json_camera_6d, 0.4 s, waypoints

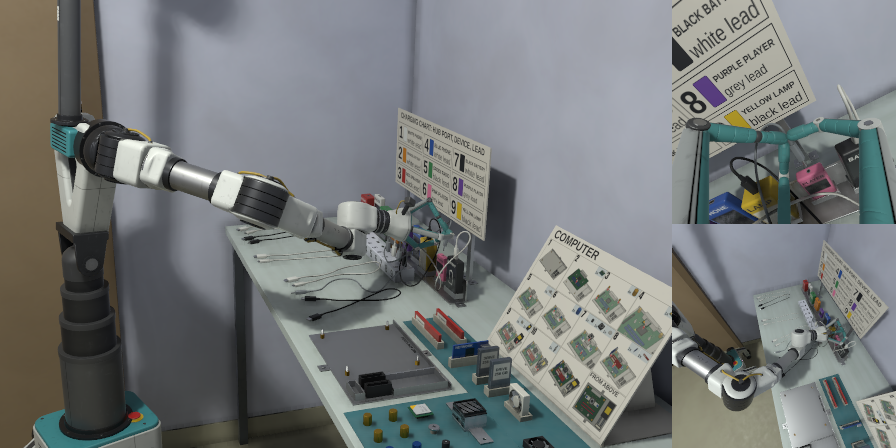R 312 20 2043, 93 12 36, -3 97 -25, 1, tips 0 -2 167, 9 6 168, -8 4 167. Base. Camera 796, 1 -95 -31
{"arm": {"position": [0.312, 0.020, 2.043], "rotation": [0.375, -0.220, -0.901, -0.032, 0.968, -0.250], "gripper": 0.001, "thumb": [0.000, -0.002, 0.167], "index": [0.009, 0.006, 0.168], "middle": [-0.008, 0.004, 0.167]}, "base": [0.000, 0.000, 0.000]}

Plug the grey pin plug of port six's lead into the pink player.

{"arm": {"position": [0.309, 0.026, 2.043], "rotation": [0.363, -0.191, -0.912, -0.025, 0.977, -0.214], "gripper": 0.000, "thumb": [0.000, 0.001, 0.166], "index": [0.006, 0.003, 0.166], "middle": [-0.006, 0.003, 0.166]}, "base": [0.000, 0.000, 0.000]}
